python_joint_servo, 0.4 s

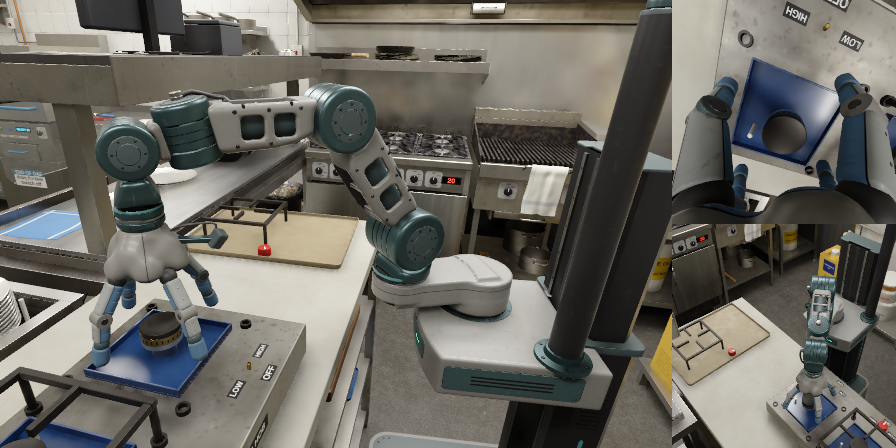R joints -17 -17 26 76 0 78 -26, 580 292 1028, 0 0 -100, 51 86 0, 155, tips 0 -89 160, 94 0 157, 0 86 160, -94 0 157. Torso joints 582. Base. Camera 268 750 1400, 10 -92 -39, -99 -12 2
arm.servo_j([-0.302, -0.290, 0.458, 1.320, 0.004, 1.366, -0.451])
arm.gripper.move(0.155)
arm.move_thumb(0.000, -0.089, 0.160)
arm.move_index(0.094, 0.000, 0.157)
arm.move_middle(0.000, 0.086, 0.160)
arm.move_ring(-0.094, 0.000, 0.157)
torso.move(0.582)
base.move(0.000, 0.000, 0.000)

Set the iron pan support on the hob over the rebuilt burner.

arm.servo_j([-0.296, -0.287, 0.440, 1.312, 0.004, 1.391, -0.460])
arm.move_thumb(0.000, -0.082, 0.157)
arm.move_index(0.082, 0.000, 0.157)
arm.move_middle(0.000, 0.081, 0.157)
arm.move_ring(-0.082, 0.000, 0.157)
